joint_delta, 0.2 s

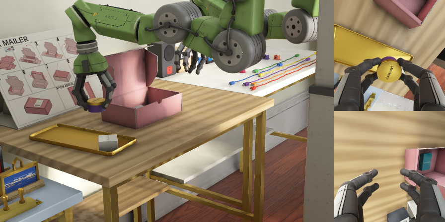R joints 15 11 62 36 80 -146 -38, 571 -240 899, 0 34 -94, 2 94 34, 49, tips 18 -33 146, 18 32 147, -18 33 146, -18 -33 146. L joints 8 2 95 1 49 -129 69, 532 248 894, -9 -5 -99, -86 -50 10, 35, tips 19 24 146, 18 -26 146, -18 -28 147, -18 26 146. Torso joints 671. Base. Camera -559 1241 1316, 61 -73 -29, -77 -63 -3

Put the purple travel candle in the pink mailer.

R500499501500500500500501t500500500i500500500m500501500r500499500 L496477502534500494387485t500494499i500510498m500511497r500490498 B500500500
